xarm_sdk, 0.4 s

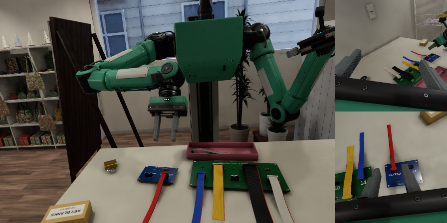R 667 -229 116, 68 -17 -71, -25 -97 -1, 40. L 569 216 322, 70 -71 -7, -68 -63 -37, 110. Camera 1208 -198 363, -95 -3 -30, 0 100 -9
right.set_servo_cartesian([667.2, -229.5, 116.0, -179.4, -44.4, -15.0])
right.set_gripper_position(310)
left.set_servo_cartesian([569.3, 216.2, 322.5, -100.8, -67.6, -125.7])
left.set_gripper_position(850)

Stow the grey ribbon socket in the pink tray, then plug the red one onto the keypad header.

right.set_servo_cartesian([654.1, -225.7, 134.7, -179.5, -44.2, -15.0])
left.set_servo_cartesian([569.8, 216.1, 322.4, -100.8, -67.6, -125.7])
